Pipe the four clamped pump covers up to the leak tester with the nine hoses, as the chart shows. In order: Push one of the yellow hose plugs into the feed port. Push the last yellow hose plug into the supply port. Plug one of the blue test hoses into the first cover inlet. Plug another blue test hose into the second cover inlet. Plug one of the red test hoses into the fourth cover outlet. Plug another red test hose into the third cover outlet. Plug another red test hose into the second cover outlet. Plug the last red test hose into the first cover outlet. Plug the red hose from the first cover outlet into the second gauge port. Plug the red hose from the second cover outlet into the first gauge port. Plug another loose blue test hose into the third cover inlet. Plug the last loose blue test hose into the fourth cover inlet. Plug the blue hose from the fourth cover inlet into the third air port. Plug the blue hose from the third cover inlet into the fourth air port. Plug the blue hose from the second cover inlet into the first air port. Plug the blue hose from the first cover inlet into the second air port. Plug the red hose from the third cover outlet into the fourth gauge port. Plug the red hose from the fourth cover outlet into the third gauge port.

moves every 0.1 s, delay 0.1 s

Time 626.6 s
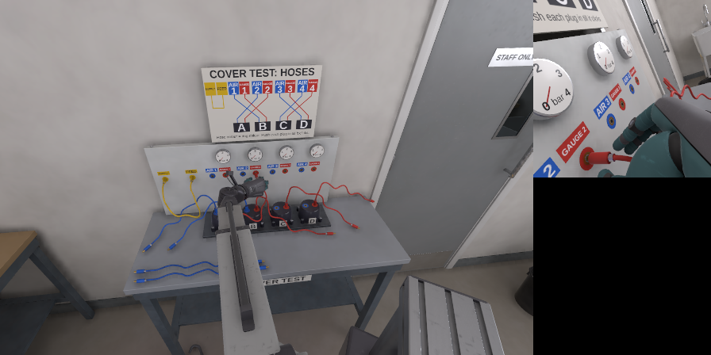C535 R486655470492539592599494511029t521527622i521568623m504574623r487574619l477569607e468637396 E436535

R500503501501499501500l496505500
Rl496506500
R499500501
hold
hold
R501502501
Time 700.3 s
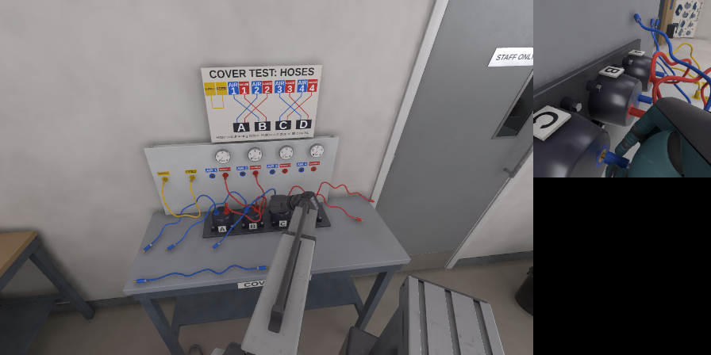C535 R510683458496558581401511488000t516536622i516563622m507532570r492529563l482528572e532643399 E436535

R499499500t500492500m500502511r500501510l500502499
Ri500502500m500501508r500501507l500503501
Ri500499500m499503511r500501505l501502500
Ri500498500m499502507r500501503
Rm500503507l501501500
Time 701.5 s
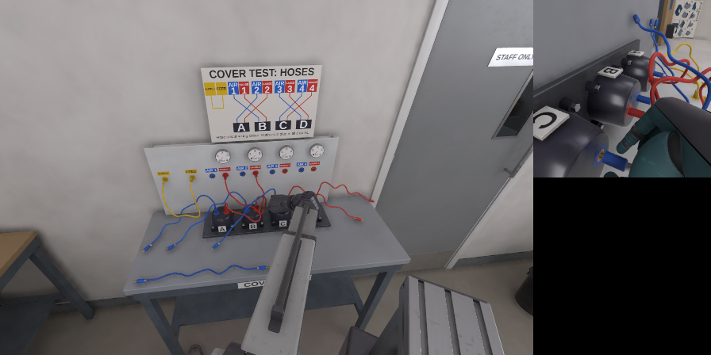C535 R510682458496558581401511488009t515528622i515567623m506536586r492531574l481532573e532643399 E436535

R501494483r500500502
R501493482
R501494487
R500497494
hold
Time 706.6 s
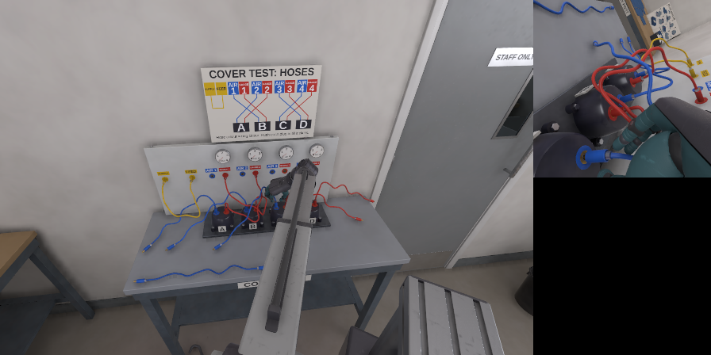C535 R509676462494593537401500485027t522529622i521566623m504574623r488575620l477572608e533627427 E436535

R499500501
hold
hold
hold
hold
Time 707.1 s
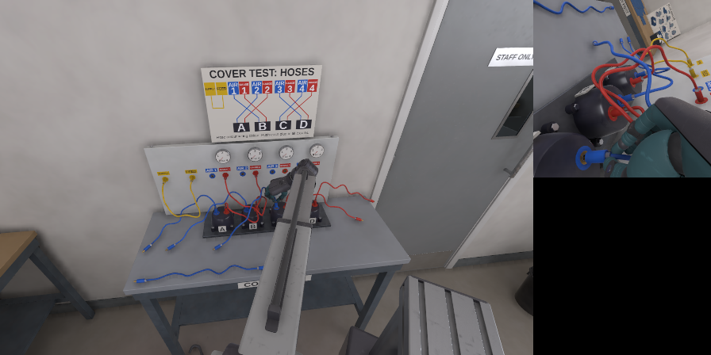C535 R509676462494593537401500485011t522541621i521559622m504574623r487575619l477573608e533628427 E436535

hold
R499502501
R500504501
R500504500
R501504499
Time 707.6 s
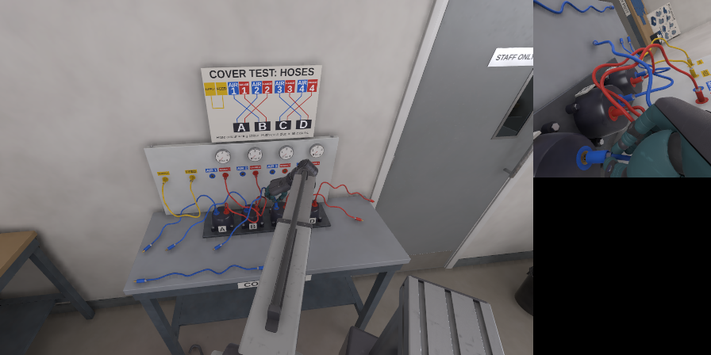C535 R509677463494593537401500485011t521541621i521559622m504574623r487575619l477573608e533628428 E436535

R501505499t501505498
R501505499t501509497
R501505499t502512495i500490497
R501505499t503515494i500483494
Rt504518492i500481493
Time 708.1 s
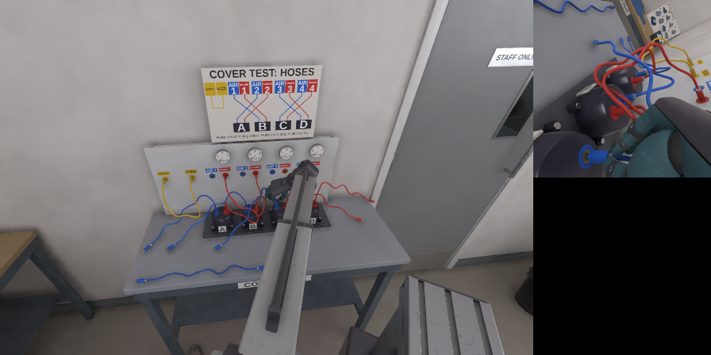C535 R510677462494593537401499485011t521541621i520559622m504574623r487575619l476573608e534628427 E436535

R500505499t504520490
Rt504523487
R500506499t502525486
Rt501526485
Rt499527484
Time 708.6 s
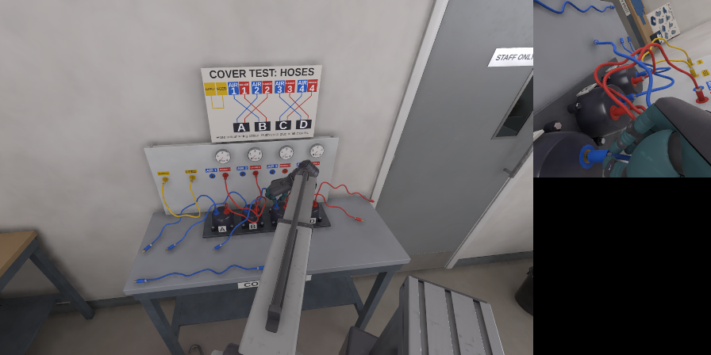C535 R510677462494593537401499485010t523541621i523559622m504574623r487575619l476573608e534628427 E436535

hold
hold
R499507499
R499509499
R499511499
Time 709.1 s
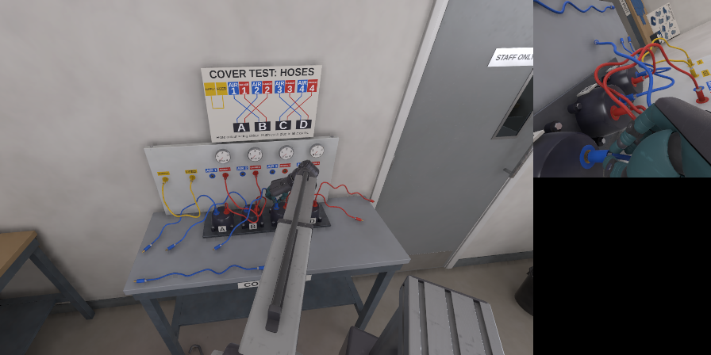C535 R510677462494593537401499485010t523542621i523559622m504574623r487575619l475574608e534629427 E436535

R500512500
R500512500t499506498
R500512501t498508497
Rt498511495
Rt498515493
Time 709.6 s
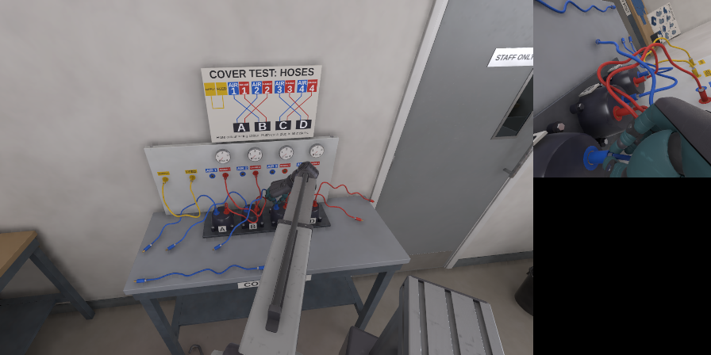C535 R510679462494593537401499485011t522541621i523558622m504574623r487575619l475574608e534630427 E436535

Rt497519491
Rt497523488
hold
hold
Rt503485500i500510501
Rt506480498
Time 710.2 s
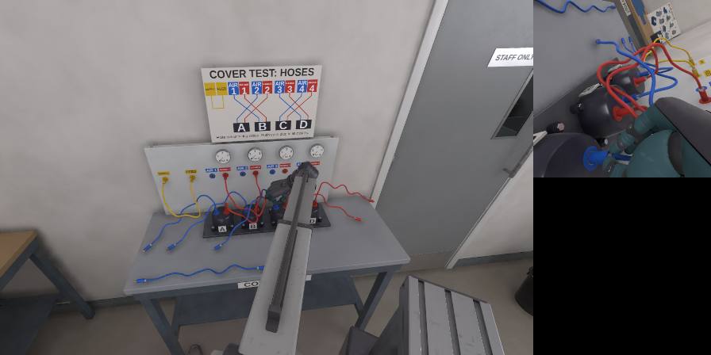C535 R510679462494593537401499485011t522540621i523558622m504574623r487575619l475574608e534630427 E436535

Rt509482497i499510501
Rt504487498i499510500
Rt497497502i499505500
Rt495500504i499501500
Rt495501504i499497501
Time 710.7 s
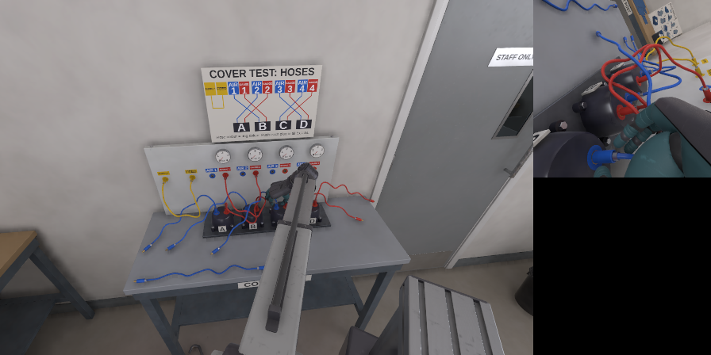C535 R510681462494593537401500485033t526525619i522571622m504574623r487575619l474575607e534631427 E436535

hold
Ri500498500
R499501500
hold
hold
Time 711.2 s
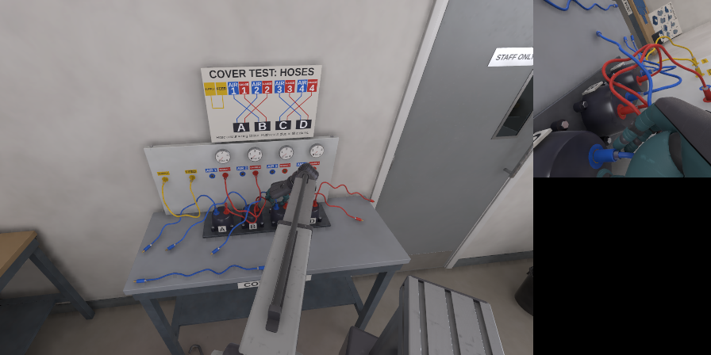C535 R510681462494593537401500485030t522526622i521568623m504574623r487575619l474576607e534631426 E436535

hold
R500494493
R501486485502500500500
R503482474508499501500
R504482467513499502500
R504483465515500502500
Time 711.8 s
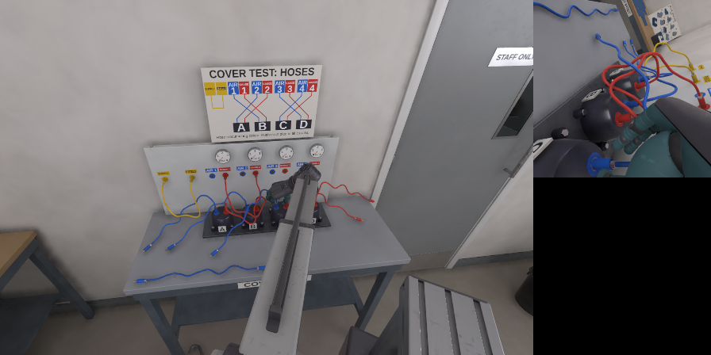C535 R511677458494592540401500485030t522526622i521568623m504574623r487575619l472577607e535628418 E436535

R503485469514500502500
R501491481508500501500
R500497493
R499500500500500500500
hold
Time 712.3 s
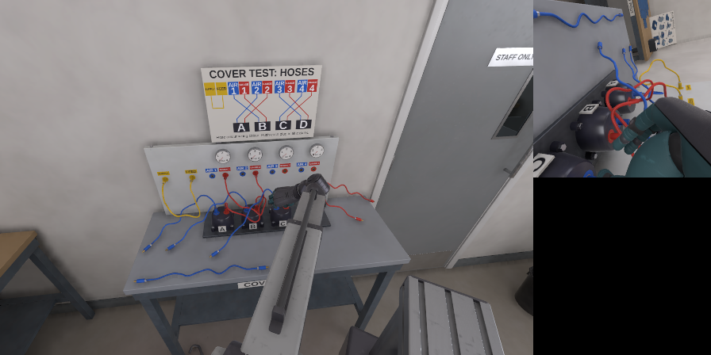C535 R513670444491581558401500484030t522526622i521568623m504574623r487575619l472576607e536626399 E436535

hold
hold
R499495492500497495500t493501500i495504500m500478488r501478490l503486499
R498491484500493490500t493502500i494502500m502462464r504457458l507464486
R493492474500488485500l509458463
R488496467498484480500i498498500m502483475r503479469
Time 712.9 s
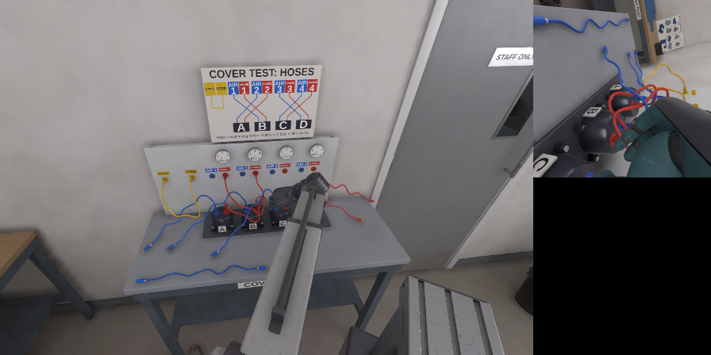C535 R513669442493581558402504482025t519527622i519570623m504563618r488563616l474569608e534623397 E436535

R481502462495480478500i499496500l504490475
R475507461493478477500t501512496i501489498m500499497r500499496l503499491
R471510462492476477500t500501500i500498500m500500499r500500499l501500499
R471511464491476478500t500499500l501500500
R472511465490476479500
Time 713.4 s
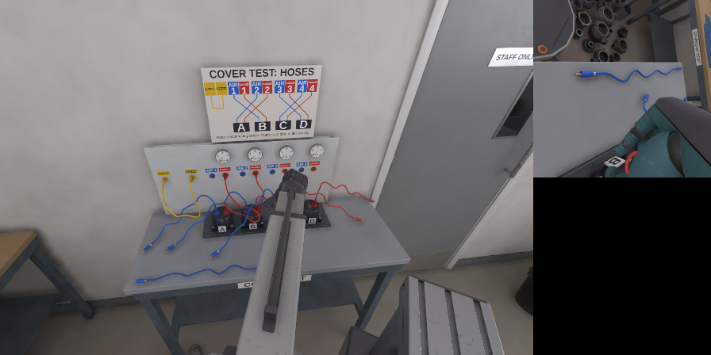C535 R504670422506586551425538446000t516534620i516562622m506536587r491531577l481532571e514616389 E436535

R472511464490476479500
R473510464489476478500
R473510464488476479500
R474510465488476479500
R476512467488477479500
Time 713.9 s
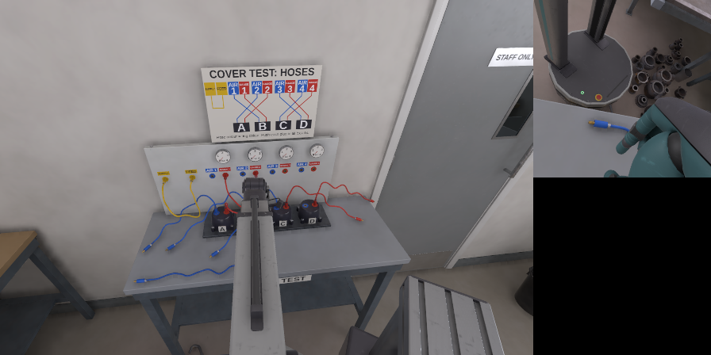C535 R490676403520589541473545415008t515529622i515567623m506536587r491532578l482532571e487619382 E436535

R481518476486479479500
R487524486485482480500
R492529495485486481500
R495529500485489483500
R497524501488492486500
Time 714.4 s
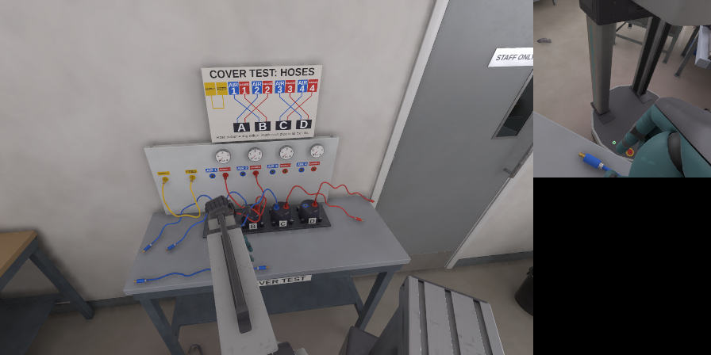C535 R483686392539587530519524405008t515529622i515567623m506536587r491532578l482532571e463634379 E436535

R497518501492494490500
R498509500496497495500
hold
hold
hold
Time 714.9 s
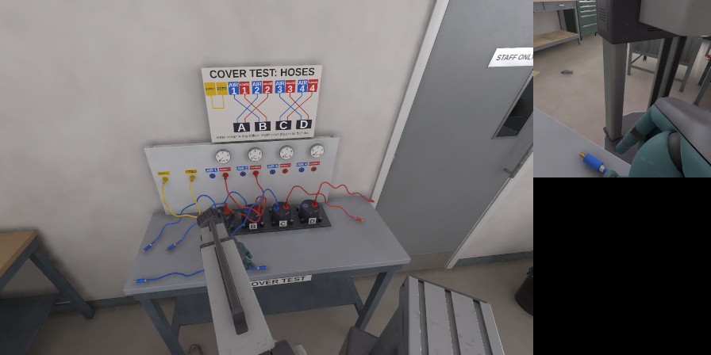C535 R483694391550584523531508405008t515529622i515567623m506536587r491532578l482532571e455646383 E436535

R505507502498501500500
R510514503497502499500
R514518503496503498500
R514519503495503499500
R511517502496502499500
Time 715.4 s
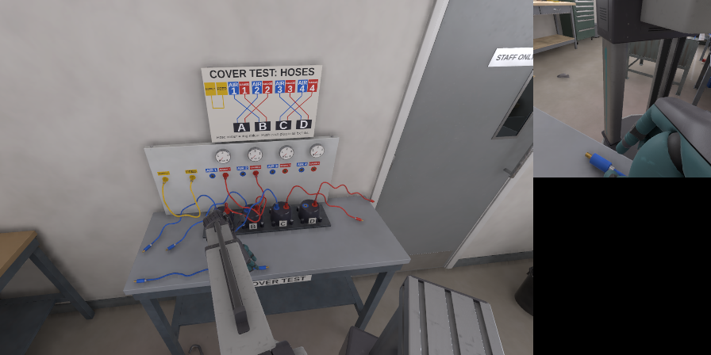C535 R488700392552584517528503404008t515529622i515567623m506536587r491532578l482532571e458651386 E436535

R507514502497501499500
R505512501498501499500
R503510501498501499500
R501506500
Rt498498501
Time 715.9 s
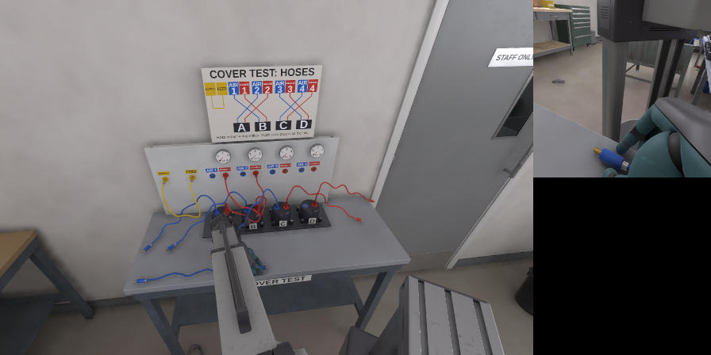C535 R491706393553584512526498403007t517530621i515567623m506536587r491532578l482532571e462659390 E436535

Rt496497501
Rt495497501
Rt496498501i500498500
R500503501500500499500t496502501i500495499
R500502501
R500502501500500499500t497502501
Rt497503500i500501500
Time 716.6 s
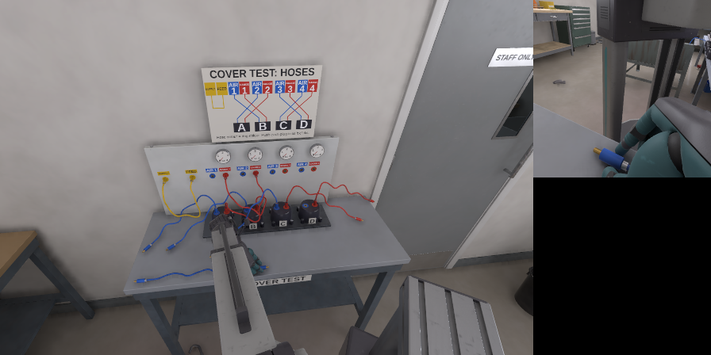C535 R491706393554583513526498403003t518531622i516562622m506536587r491532578l482532571e461659390 E436535

R500503500t497503500i500503500
Rt497503500
R500503500t497503500i500503500
Rt496503500i499505501
R500503500t496503500i499508501
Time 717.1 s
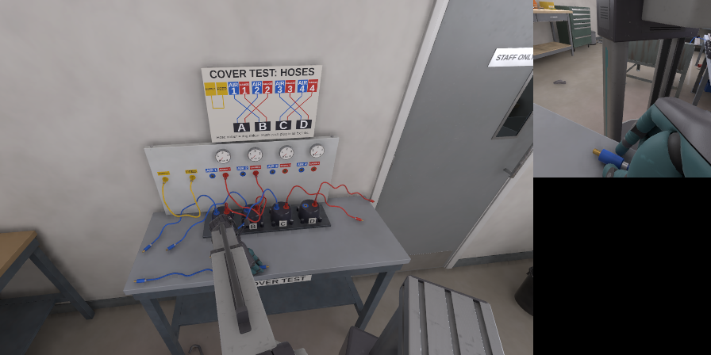C535 R492706393554583513526499403001t519535622i516564622m506536587r491532578l482532571e461659390 E436535

hold
Rt496503500
hold
Rt496503500
Rt496503500
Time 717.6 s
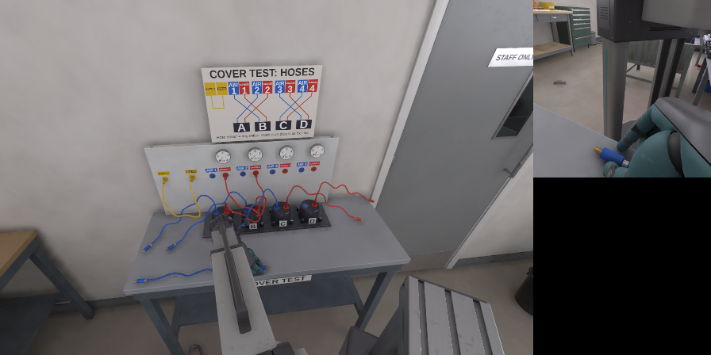C535 R492706393555583513526498403001t519537622i515570623m506536587r491532578l482532571e461659390 E436535

hold
Rt496503500
Rt496503500
Rt496503500
Rt496503500
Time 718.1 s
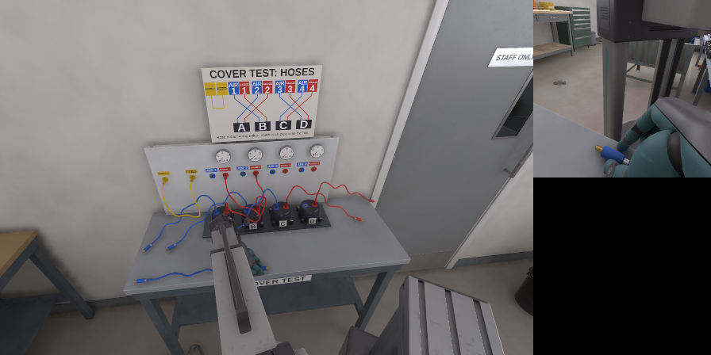C535 R492706393555583513526498403000t519539622i515570623m506536587r491532578l482532571e461659390 E436535

Rt496503500
Rt496504500
Rt497507496i501493499m500499499r500499499l501500499
Rt498515492i502483497m500498496r500499496l502499497
Rt499521488i503476494l502499496
Rt500519490m500498496r500499496
